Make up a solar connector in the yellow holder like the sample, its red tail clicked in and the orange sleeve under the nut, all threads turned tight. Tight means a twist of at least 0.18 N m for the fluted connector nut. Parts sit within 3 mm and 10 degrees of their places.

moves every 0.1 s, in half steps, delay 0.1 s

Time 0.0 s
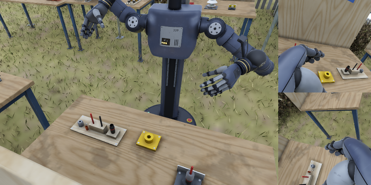C539 R441579465504554416410538521096t515488623i521606624m504606625r487607622l472604602e430552572 L560612405415548522534516593096t515512623i521394624m504394625r487393622l472396602e658637464

hold
B504500506
B512500521
B523501540
R502502488 L502504492 B530501552
B532502553
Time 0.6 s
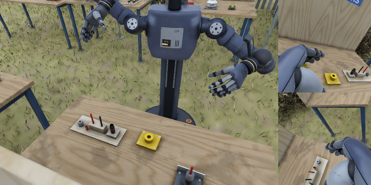C539 R446578451511554416409538513096t515488623i521606624m504606625r487607622l472604602e427552560 L569612401414548515526517595096t515512623i521394624m504394625r487393622l472396602e661637466

B527501545
R500498506 B517501529
hold
R495498515 L495494509
R497498510
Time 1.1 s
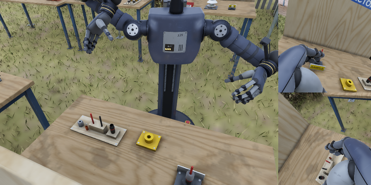C539 R454579429520554418408538503096t515488623i521606624m504606625r487607622l472604602e422552531 L582613393413548506515516597096t515512623i521394624m504394625r487393622l472396602e667637471

hold
hold
hold
hold
hold
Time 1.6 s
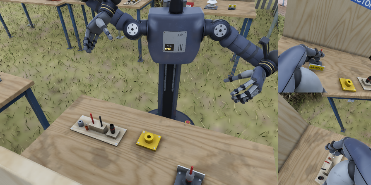C539 R454579429520554418408538503096t515488623i521606624m504606625r487607622l472604602e422552532 L582613393413548506515516597096t515512623i521394624m504394625r487393622l472396602e667637471

hold
hold
hold
Ri498500500m500487500r500495501
Ri496500500m500461491r500472499l501485506
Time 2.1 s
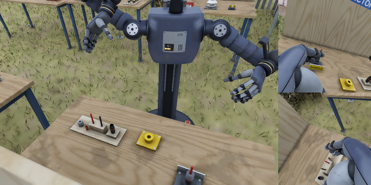C539 R454579430520554418408538503096t515488623i521606624m504606625r487607622l472604602e422552532 L582612394413548506515516597096t515512623i521394624m504394625r487393622l472396602e667637471

Ri495500500m501443468r501440477l505454502
Rm502453453r502441452l507437478
Ri498500500m502476459r505465447l506452454
Rr503492467l504480457
Rr500499491
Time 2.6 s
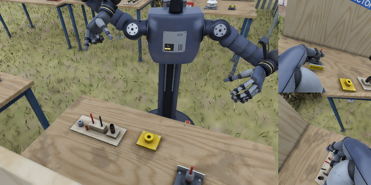C539 R454579430520554418408538503071t515488623i516604624m506544578r490540573l478537574e422552532 L582612394413548506515516597096t515512623i521394624m504394625r487393622l472396602e667637471

Rr500500498l501500496
R502502499t500506501i499494501r499500498l501501497
R509504498t500512501i500489501
R513504498t500513501i500488501l500501498
Rt500513500i500487500
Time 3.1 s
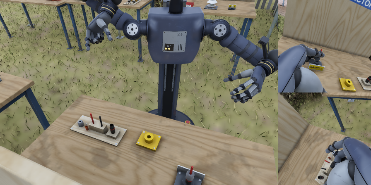C539 R455579429520554418408538503059t515496624i515597625m506543574r490540566l479539560e423551532 L582612394413548506515516597096t515512623i521394624m504394625r487393622l472396602e667637471

Rt500512500i500487500
Rt500513500i500487500
Rt500513500i500487500
Rt500512500i500489500
Rt500509500i500495500
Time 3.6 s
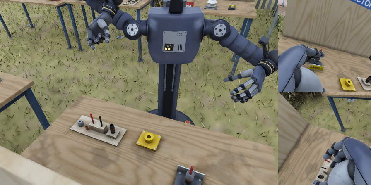C539 R455579429520554418408538503030t515515624i515577625m506543574r490540566l479539560e423550532 L582612394413548506515516597096t515512623i521394624m504394625r487393622l472396602e667637471

Rt500501500i500496500
Rt500502500
Rt500502500i500496500
R500502500501500498500t499500500i499500500
R504504499500498494500t500505499i500494499
R511508497501498484500t500501500i500501500e493508502
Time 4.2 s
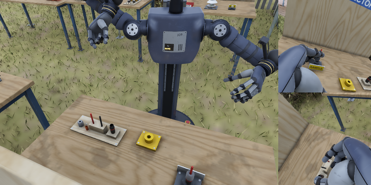C539 R456580429521554418408539503021t515521624i515571625m506543574r490540566l479539560e423550532 L582612394413548506515516597096t515512623i521394624m504394625r487393622l472396602e667637471

R516514494500496473500e493514504
R525516493499494462500e486522504
R534514491498492451500e480530502
R541510489497492441500e477538501
R548502487495492432500e475544499
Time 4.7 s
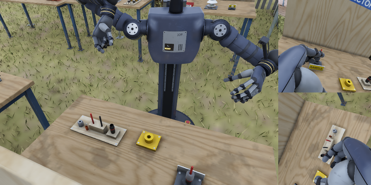C539 R463583427541543420426568498020t515523624i515571625m506543574r490540566l479539560e420555532 L582612394413548506516516597096t515512623i521394624m504394625r487393622l472396602e667637471

R552490486494492421500e474550496
R553472483495492413500e471554493
R550456480493494404500e471560487
R539440476496496396500e470564483
R523426471498500389500e471566477
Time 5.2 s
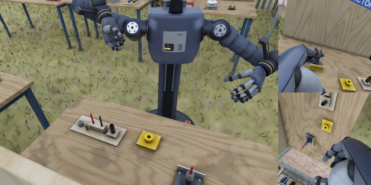C539 R478574423562495421498600492020t515523624i515571625m506543574r490540566l479539560e413568531 L582612394413548506515516597096t515512623i521394624m504394625r487393622l472396602e667637471

R500418465499504385500e474570469
R476418455504506382500e474574461
R454428444512510378500e478568454
R435450432518512378500e482564449
R422480420525516382500e486562442
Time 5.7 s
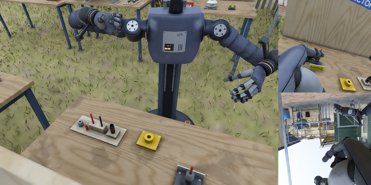C539 R471552411520450416588548492020t515523624i515571625m506543574r490540566l479539560e407586522 L582612394413548506515516597096t515512623i521394624m504394625r487393622l472396602e667637471

R421514409536516388500e490556434
R429548401547516393500e496550430 Le500500500
R446580400553518399500e500544425
R471612408563516410500e504536426
R497634420567514422500e510530426
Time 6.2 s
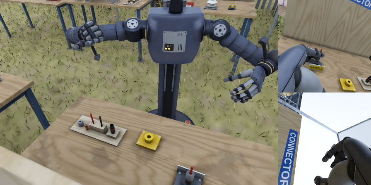C539 R451565385471496404587458475020t515523624i515571625m506543574r490540566l479539560e405600504 L582612394413548506515517597096t515512623i521394624m504394625r487393622l472396602e667637471

R520644435570514433500e511522428
R536650457572514447500e514514431
R541642481572512461500e517510436
R539624501568510476500e516506446
R528604517560510489500e513500458
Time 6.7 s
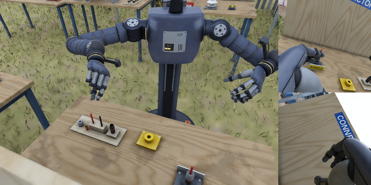C539 R458607374475568431556452433020t515523624i515571625m506543574r490540566l479539560e408605486 L582612394413548506515516597096t515512623i521394624m504394625r487393622l472396602e667637471

R517586528552508499500
R507568531544504505500
R503552532537502509500
R499542531533500510500
R498530529525500507500
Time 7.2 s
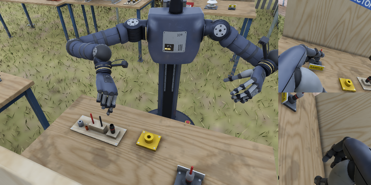C539 R461626382471589464552483417020t515523624i515571625m506543574r490540566l479539560e411605478 L582612394413548506515516597096t515512623i521394624m504394625r487393622l472396602e667637471

R497520522519500508500
R497514516513498506500
R500506508508498502500
R499502502
R500500500
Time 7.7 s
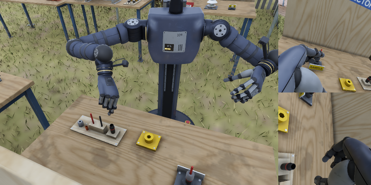C539 R461632388466592478554500416020t515523624i515571625m506543574r490540566l479539560e412605476 L582612394413548506515516597096t515512623i521394624m504394625r487393622l472396602e667637471

hold
hold
R501516502
R503538503
R505560504
R505578504
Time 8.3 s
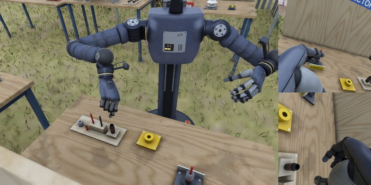C539 R461637388466592478554500416020t515523624i515571625m506543574r490540566l479539560e411606477 L582612394413548506515516597096t515512623i521394624m504394625r487393622l472396602e667637471

R504592501
R502594501
R502574501
R502548501
R500530500
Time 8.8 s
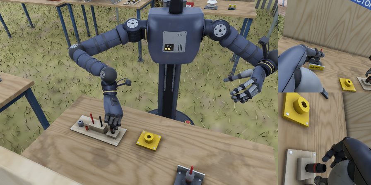C539 R462659389466592478554500416020t515523624i515571625m506543574r490540566l479539560e412614479 L582612394413548506515516597096t515512623i521394624m504394625r487393622l472396602e667637471

R499520502
hold
R500502500
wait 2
Rt500504500i500496500
Rt500510500i500489500
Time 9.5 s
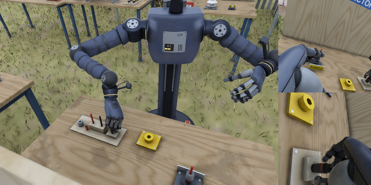C539 R462663389466592478554500416020t515523624i515571625m506543574r490540566l479539560e412615479 L582612394413548506515516597096t515512623i521394624m504394625r487393622l472396602e667637471

Rt501509498i501492498m500500499r500500499l500500499
Rt500502500i500498500m500501500r500501500l501500500
Rt500502499i500497499
Rt501516495i502483495m500500498r500501498l500500499
Rt503529489i505471488m500500497r500500497l500500497
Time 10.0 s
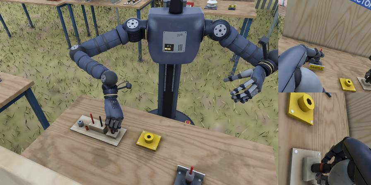C539 R462663389466592478554500416010t515529624i516565625m506544574r490540566l479539560e412615479 L582612394413548506515516597096t515512623i521394624m504394625r487393622l472396602e667637471

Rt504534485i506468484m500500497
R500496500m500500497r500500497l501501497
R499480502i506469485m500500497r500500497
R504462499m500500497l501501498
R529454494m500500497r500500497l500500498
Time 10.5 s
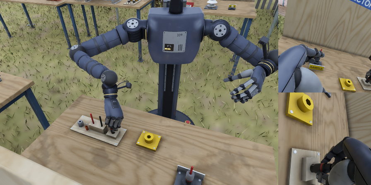C539 R462661389466592478554500416006t515532623i516562624m507544570r490541562l479540556e412615479 L582612394413548506515516597096t515512623i521394624m504394625r487393622l472396602e667637471

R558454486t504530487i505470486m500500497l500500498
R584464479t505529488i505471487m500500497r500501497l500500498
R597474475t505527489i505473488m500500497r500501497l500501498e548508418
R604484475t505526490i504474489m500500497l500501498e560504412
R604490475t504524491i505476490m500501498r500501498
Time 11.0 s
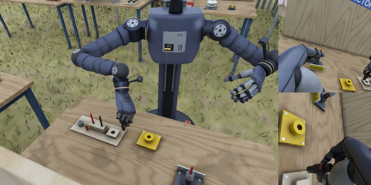C539 R479651385466592478554500416006t515532624i515561625m507544565r490541558l479540553e419616465 L582612394413548506515516597096t515512623i521394624m504394625r487393622l472396602e667637471

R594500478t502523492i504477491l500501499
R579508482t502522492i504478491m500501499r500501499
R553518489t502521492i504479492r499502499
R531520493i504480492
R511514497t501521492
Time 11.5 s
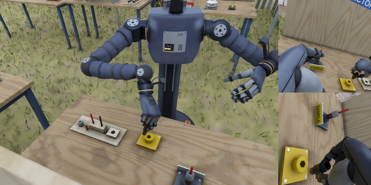C539 R501651380466592479554500416007t516531624i515562625m507545563r490542556l478542551e434619449 L582612394413548506515516597096t515512623i521394624m504394625r487393622l472396602e667637471

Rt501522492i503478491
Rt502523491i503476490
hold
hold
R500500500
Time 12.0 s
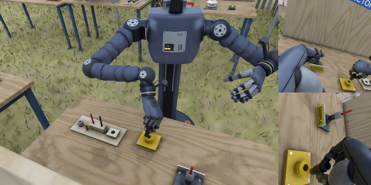C539 R503653379466592478554500416007t515532624i517562625m507545562r489543556l478542551e436620448 L582612394413548506515517597096t515512623i521394624m504394625r487393622l472396602e667637471

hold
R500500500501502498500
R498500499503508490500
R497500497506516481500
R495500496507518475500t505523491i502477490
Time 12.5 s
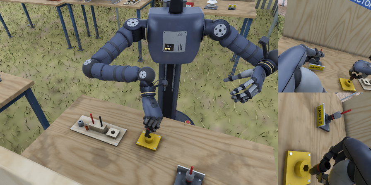C539 R503653379468593480552499414007t514532623i518562625m507545562r489543556l478542551e436620448 L582612394413548506515516597096t515512623i521394624m504394625r487393622l472396602e667637471

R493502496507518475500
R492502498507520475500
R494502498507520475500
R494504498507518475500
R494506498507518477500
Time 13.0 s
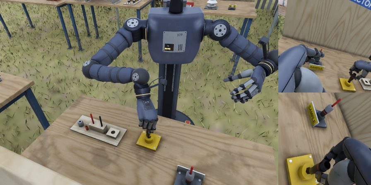C539 R502654379488599491535496406006t518532624i515562625m507545562r489543556l478542551e434623451 L582612394413548506515516597096t515512623i521394624m504394625r487393622l472396602e667637471

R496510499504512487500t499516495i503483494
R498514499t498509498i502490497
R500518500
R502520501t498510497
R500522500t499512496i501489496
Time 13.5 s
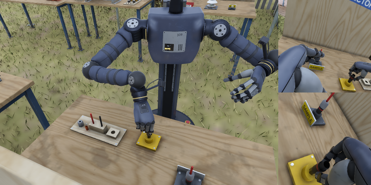C539 R502657378498600494526495404007t517531624i516562625m507545562r489543556l478542551e433626453 L582612394413548506515516597096t515512623i521394624m504394625r487393622l472396602e667637471

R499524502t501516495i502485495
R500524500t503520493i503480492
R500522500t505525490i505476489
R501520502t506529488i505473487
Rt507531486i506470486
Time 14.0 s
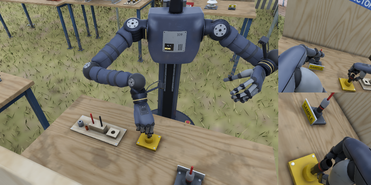C539 R502659378499600494526494404005t513533623i516560624m507545562r489543556l478542551e433627454 L582612394413548506516517597096t515512623i521394624m504394625r487393622l472396602e667637471

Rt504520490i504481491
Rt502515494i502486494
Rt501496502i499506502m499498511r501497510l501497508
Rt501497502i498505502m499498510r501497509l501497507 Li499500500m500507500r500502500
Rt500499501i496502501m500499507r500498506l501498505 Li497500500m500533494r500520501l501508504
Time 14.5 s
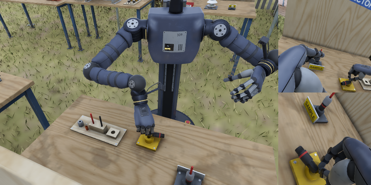C539 R502661379498600495526495404000t515542621i521551622m507544564r490542557l478541552e433628454 L582612394413548506515517597096t515512623i521394624m504394625r487393622l472396602e667637471

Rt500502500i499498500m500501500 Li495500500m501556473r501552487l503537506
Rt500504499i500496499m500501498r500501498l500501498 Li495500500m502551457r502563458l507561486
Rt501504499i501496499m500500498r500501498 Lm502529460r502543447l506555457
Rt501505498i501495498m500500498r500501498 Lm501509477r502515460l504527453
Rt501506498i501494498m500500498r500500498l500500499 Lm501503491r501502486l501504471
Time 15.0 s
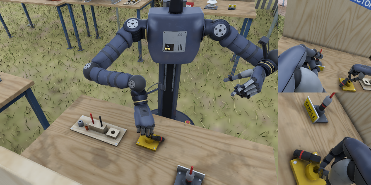C539 R502661379498600495526495404000t516541622i517553623m506544570r490541562l478540556e433628454 L582612394413548506515516597072t515512623i516395624m506455586r489459585l478457590e667637471

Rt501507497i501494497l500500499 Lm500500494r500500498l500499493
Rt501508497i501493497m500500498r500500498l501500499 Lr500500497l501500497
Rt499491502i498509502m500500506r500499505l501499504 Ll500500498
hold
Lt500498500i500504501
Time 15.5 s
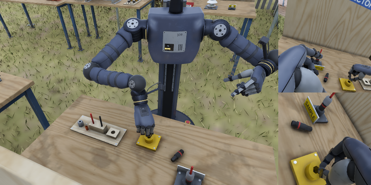C539 R502661379498600495526495404000t516542622i517552623m506544568r490541560l479540555e433628454 L582612394413548506515516597072t515512623i515395624m506456574r490460568l479461561e667637471

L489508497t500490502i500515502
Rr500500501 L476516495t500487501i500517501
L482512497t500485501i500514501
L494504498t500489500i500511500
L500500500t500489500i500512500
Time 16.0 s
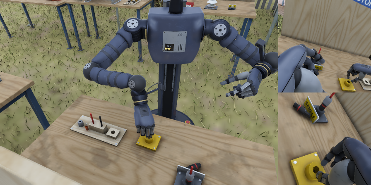C539 R502661379498600495526495404005t515533624i515561625m506544574r490540566l479539559e433628454 L579614393413548506516516597053t515502625i515410625m506456574r490460567l479461560e665639469

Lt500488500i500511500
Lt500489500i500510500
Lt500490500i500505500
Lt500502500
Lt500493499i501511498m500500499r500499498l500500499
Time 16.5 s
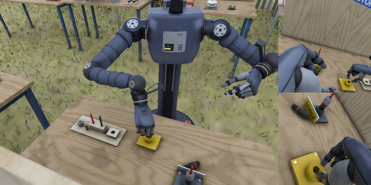C539 R502661379498600495526495404005t515533624i515561625m506544574r490540566l479539559e433628454 L579615393413548506515516597027t515483625i515427626m506456574r490460567l479461560e665639469

Lt500498500i500502500m500500501r500500499l501500500
Lt500495500m500500501
Rt500497500i499503500 Lt500498500m500500501r500500501l500500501
R500486500t500492500i499508500 L494508492
R500466500 L485520481501498498500
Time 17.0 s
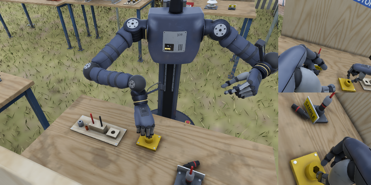C539 R502661379498600495526495404006t515532624i515561625m506544574r490540566l479539559e433628454 L579615393413548506515516597021t515479625i515429626m506456574r490460566l479461560e665639469

R484452506499500502500 L474534467504492495500
R460450515500502506500 L466546454505486491500
R432456524498502512500 L456556445505482489500
R412468530499502516500 L451560441508480488500
R400474533499504516500 L449564439508480486500
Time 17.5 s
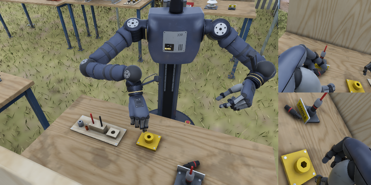C539 R494650381493600494526496403016t515525624i515569625m506544574r490540566l479539559e428623456 L571625383415553500508512599020t515478624i515429626m506456574r490460566l478461560e659642462

R400478535499504516500 L450566437508478486500
R400484535499504518500 L450566437507478485500
R400484535499504518500e455466566 L450566437506478487500
R398484534499504518500e458464569 L450568437508478486500
R398486534499504518500e464470573 L450568437508478486500
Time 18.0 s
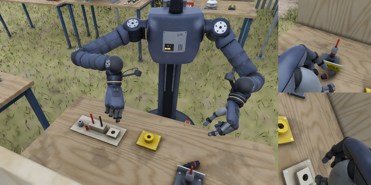C539 R466645390477597493523498403017t515525624i515569625m506544574r490540566l479539559e415615473 L558643365423563489490505599020t515478624i515429626m506456574r490460566l478461560e641650449

R407490531499504516500e472474567 L455564442506480487500
R419494528500504515500 L462556451505482489500
R439500521498502512500 L474546463505486491500
R458502515500502508500 L482534476504490493500
R477504508 L491520487
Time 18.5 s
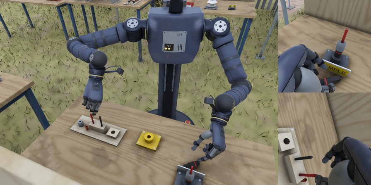C539 R442642398463593492520499402017t515525624i515569625m506544574r490540566l479539559e408608490 L547659351433572482474500597020t515478624i515429626m506456574r490460566l478461560e623653441

R491502503 L497508495501496498500
hold
hold
L500516500500502500500
L498532499
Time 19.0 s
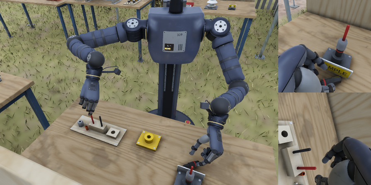C539 R439643399462592493519500402017t515525624i515569625m506544574r490540566l479539559e407607492 L546662349435574481471500596020t515478624i515429626m506456574r490460566l478461560e620654440

L498540499501502498500
L500538500
L500528500
L500516500
L500508500
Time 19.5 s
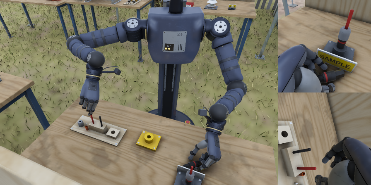C539 R439643399462592493519500402017t515525624i515569625m506544574r490540566l479539559e407607492 L546671349435574482473500596020t515478624i515429626m506456574r490460566l478461560e620656443

hold
hold
hold
Lt500495500i500506500
hold
Li500506500
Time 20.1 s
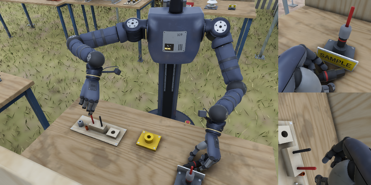C539 R439643399462592493519500402017t515525624i515569625m506544574r490540566l479539559e407607492 L546672349435574482473500596019t515477624i515430626m506456574r490460566l478461560e620656443

Lt499496500i500506500
R500498500499500502500 Lt499496500i500506500
Li500506500
R500500500 Lt500499500i500503499
Lt500494498i501508497m500500499r500500499l500500499
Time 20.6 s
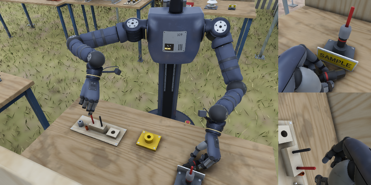C539 R439642399461592492519500402017t515525624i515569625m506544574r490540566l479539559e407607492 L546672349435574482473500596010t515472625i515438626m506456574r490460566l478461560e620656443

Lt501488497i502512496m500500497r500500497l501500497
Lt501485495i502514495
L502496501t501489497i502509497m500500497r500500497l501499497
L502488501t500494498i501505498m500500497r500500497l501500497
L500476500t500494499m500500497r500500497
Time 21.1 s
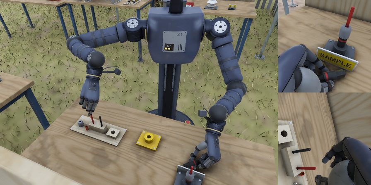C539 R439643399461592492519500402017t515525624i515569625m506544574r490540566l479539559e407607492 L546672349435574482473500596008t515471624i516440625m506456571r490460563l479460557e620656443

L500468500m500500497r500500497l500500498
L500460500m500500497l500499498
L500456500
L497456503499502498500m500500497r500499499l500499499
L489462509495506494500
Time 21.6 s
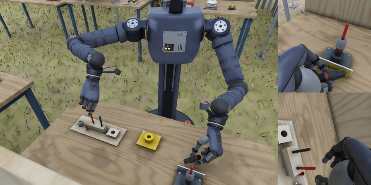C539 R439643399461592492519500402017t515525624i515569625m506544574r490540566l479539559e407607492 L546662349436574482473500596009t515471624i516439625m506456567r490460560l479460553e620654440

L479468515491512489500
L468478522487518481500r499499499
L461482526481524471500
L458486527477530466500e502476480
L458488527476534463500
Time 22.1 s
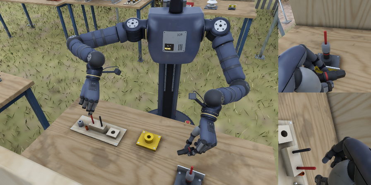C539 R439643399461592492519500402017t515525624i515569625m506544574r490540566l479539559e407607492 L538655354447583482490515598009t515471624i516439625m507456565r490459558l479459553e619650437

L460490528474536463500
L458490529474536463500
L458492529474536461500
L457492531474536461500t502493498
L457494531476536463500
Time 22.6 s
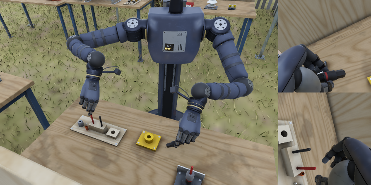C539 R439643399461592492519500402017t515525624i515569625m506544574r490540566l479539559e407607492 L528653361472592474531535588009t515471624i516439625m507456565r490458558l478459553e618644431

L460494530476534463500
L460496530474534463500
L459496532474536463500
L459498532474536461500
L459498532474536461500e480464477
